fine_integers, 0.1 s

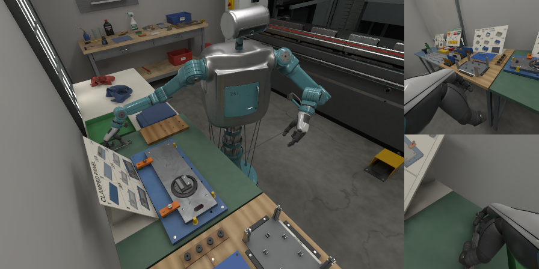R 85 -763 -3, 23 9 -97, 33 -94 -1, 27, tips 15 18 106, 16 76 107, 6 43 74. L 441 114 172, -10 -49 -87, -98 19 1, 37, tips 15 -11 124, 15 -82 126, 6 -44 74. Base. Camera 1062 -373 828, -75 11 -65, 20 98 -7
8506,-76321,-270,-30266,-5117,-3763,2703,1496,1757,10643,1623,7577,10742,602,4343,7437,44090,11375,17247,17242,-20780,4527,3707,1507,-1082,12440,1519,-8220,12552,612,-4357,7423,0,0,0

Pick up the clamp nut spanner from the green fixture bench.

8056,-76220,311,-30907,-401,-2964,2018,1675,2230,10642,1725,7136,10742,603,4344,7448,44091,11361,17249,17241,-20780,4529,3730,1471,-1101,12436,1604,-8144,12561,610,-4372,7469,14,13,0
